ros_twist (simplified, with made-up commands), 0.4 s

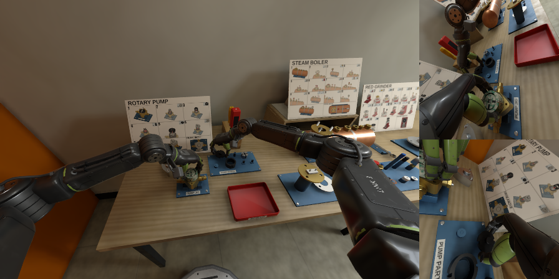R 598 -134 42, 1 -1 -100, 58 82 0, 50, tips 16 12 124, 24 78 125, 7 78 125, -10 42 56, -22 42 51. L 458 14 89, 0 0 -100, -54 84 0, 49, tips 15 -14 125, 24 -77 126, 6 -77 125, -10 -40 66, -21 -39 60. Base. Head -8 40. Camera 108 -12 561, 75 -10 -65, -14 -99 0

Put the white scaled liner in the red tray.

right_twist: {linear: {x: 0.000, y: 0.000, z: 0.000}, angular: {x: 0.00, y: 0.00, z: 0.00}}
right_gripper: {position: 0.057}
right_thumb: {thumb_x: 0.000, thumb_y: 0.001, thumb_z: 0.000}
right_index: {index_x: 0.000, index_y: 0.007, index_z: 0.000}
right_middle: {middle_x: 0.000, middle_y: 0.007, middle_z: 0.000}
right_ring: {ring_x: 0.001, ring_y: -0.004, ring_z: 0.011}
right_little: {little_x: 0.000, little_y: -0.004, little_z: 0.012}
left_twist: {linear: {x: 0.000, y: 0.000, z: 0.000}, angular: {x: 0.00, y: 0.00, z: 0.00}}
left_gripper: {position: 0.032}
left_thumb: {thumb_x: 0.001, thumb_y: -0.015, thumb_z: -0.004}
left_index: {index_x: -0.001, index_y: 0.006, index_z: -0.002}
left_middle: {middle_x: 0.000, middle_y: 0.003, middle_z: -0.002}
left_ring: {ring_x: 0.000, ring_y: 0.000, ring_z: -0.004}
left_little: {little_x: 0.000, little_y: 0.000, little_z: -0.006}
cmd_vel: {linear: {x: 0.000, y: 0.000}, angular: {z: 0.000}}
head: {pan: 0.00, tilt: 0.00}
